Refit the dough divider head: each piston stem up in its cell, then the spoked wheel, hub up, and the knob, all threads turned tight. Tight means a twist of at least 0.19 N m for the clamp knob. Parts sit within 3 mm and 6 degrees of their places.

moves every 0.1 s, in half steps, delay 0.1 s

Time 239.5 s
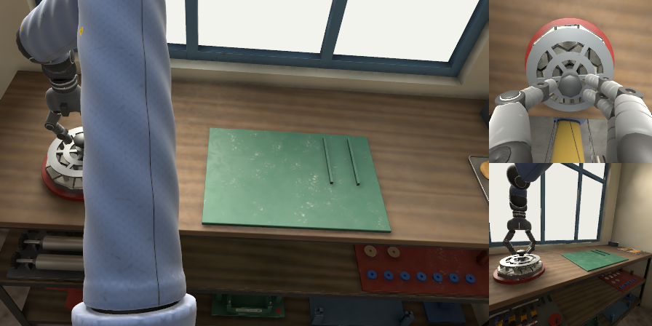C548 R407711462501600500598499520050t500463677i515535678m485536678e465559386

R498496499499422502500
R499498497500462500500e489502501
R499500497500490500500
hold
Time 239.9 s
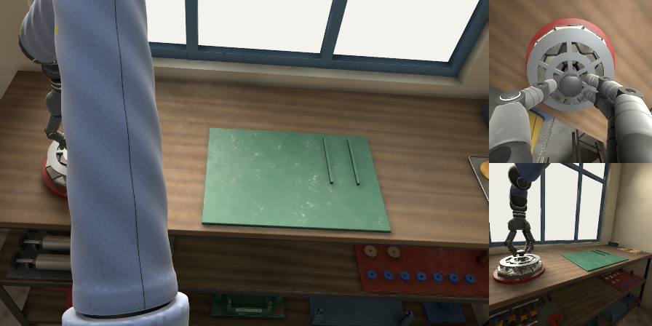C548 R407711462501600500585499553050t500463677i515535678m485536678e461557385

hold
R499496497500504500500t500505500i500495500m500495500
R499496497500508500500e515516513
R499498497500508500500t500505500i500495500m500495500e522520517
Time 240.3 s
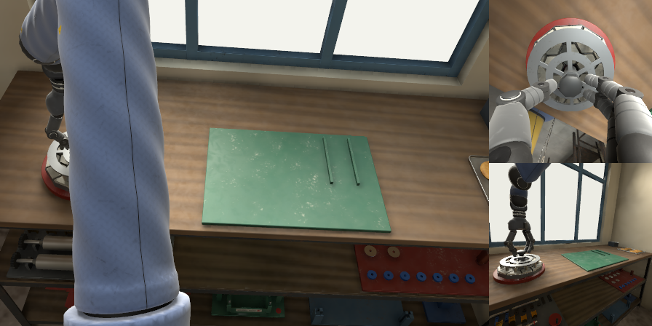C548 R407711462501600500586499551044t500466677i515532678m485533678e463558385

R499500497500506500500t500505500i500495500m500495500e518518516
R498498499500506500500t500505500i500495500m500495500e502510507
R498496499501506498500t500499500i500495500m500495500e491504501
R498496499501504498500t500499500i500501500m500495500e491504501
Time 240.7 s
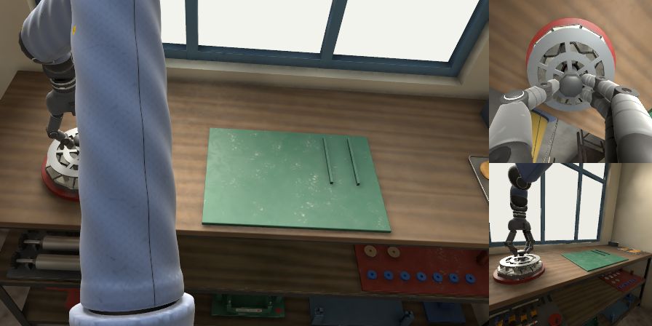C548 R407711462501600500588499547037t500468677i515528678m485528678e464559386

R498498499500504500500i500501500m500499500e496506505
R499498497500504500500t500507498i500496499m500498499e501508504
R499498497500508500500t500511497i500493498m500496498e503508505
R499498497500520500500t500508498i500495499m500497499e508512509
